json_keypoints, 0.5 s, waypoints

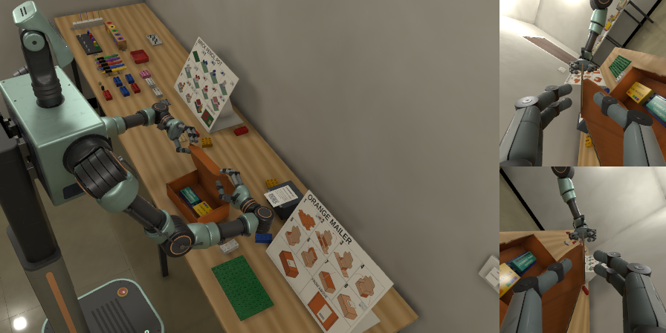R 520 -115 989, -1 100 0, 49 1 87, 32, tips 0 -25 145, 12 24 146, -12 24 147. L 519 99 988, 2 -100 0, -49 -1 -87, 31, tips 0 25 145, 12 -24 147, -12 -24 146. Base. Camera -148 -1055 2158, 47 55 -69, 80 -60 6
{"right": {"points": [520.9, -234.7, 988.9, 507.0, -114.8, 966.3, 532.4, -114.6, 1011.3], "thumb": [0.0, -24.8, 145.2], "index": [11.5, 23.8, 146.4], "middle": [-11.5, 24.1, 146.5]}, "left": {"points": [516.7, 219.3, 988.7, 506.4, 99.1, 966.1, 531.3, 99.5, 1010.9], "thumb": [0.0, 24.8, 145.3], "index": [11.5, -23.6, 146.7], "middle": [-11.5, -23.6, 146.3]}, "base": [0.0, 0.0, 0.000]}

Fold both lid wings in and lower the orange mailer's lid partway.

{"right": {"points": [511.6, -282.2, 1030.9, 513.7, -170.7, 979.7, 555.5, -169.5, 1010.2], "thumb": [0.0, -24.9, 145.2], "index": [11.5, 23.9, 146.3], "middle": [-11.5, 24.6, 146.6]}, "left": {"points": [506.2, 266.4, 1031.1, 511.2, 155.0, 979.7, 552.8, 154.7, 1010.3], "thumb": [0.0, 24.6, 144.6], "index": [11.5, -23.6, 146.8], "middle": [-11.5, -23.7, 146.2]}, "base": [0.0, -0.2, 0.000]}
